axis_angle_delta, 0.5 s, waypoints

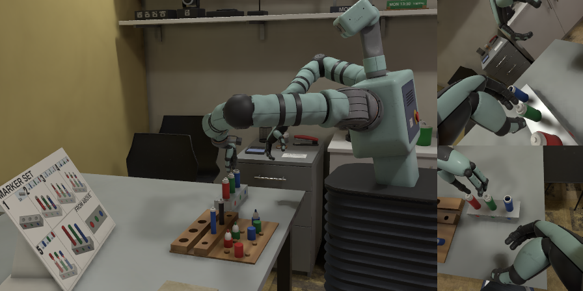R 395 1 172, -46 62 -64, 77 -8 -63, 44, tips 13 11 104, 20 68 105, 6 67 105. L 517 129 139, 1 -3 -100, -17 98 -3, 22, tips 13 -20 104, 20 -54 105, 6 -55 105. Base. Camera -230 1541 610, 48 -85 -24, -88 -48 -3

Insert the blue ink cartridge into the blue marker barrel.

right position: 0.0 0.1 0.0; rotation: -0.95 -0.32 -0.01 0.1; gripper: 4.3; thumb: 0.0 0.1 0.1; index: 0.0 0.0 0.0; middle: 0.0 -0.1 0.1
left position: -6.1 19.0 0.7; rotation: 0.53 0.27 -0.81 1.9; gripper: 2.8; thumb: 0.0 0.1 0.0; index: 0.0 -0.5 0.0; middle: 0.0 -0.4 0.0
base: 0.0 0.0 0.0
